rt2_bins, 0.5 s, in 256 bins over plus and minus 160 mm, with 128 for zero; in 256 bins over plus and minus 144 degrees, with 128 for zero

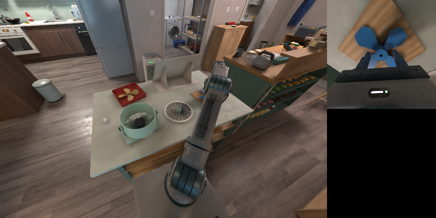R 525 -502 41, -1 -1 -100, 50 87 -1, 66. Base. Head -22 46. Camera -2 119 599, 64 -26 -72, -38 -93 0

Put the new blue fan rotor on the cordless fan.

0 128 128 128 128 128 128 255 128 128 128 128 128
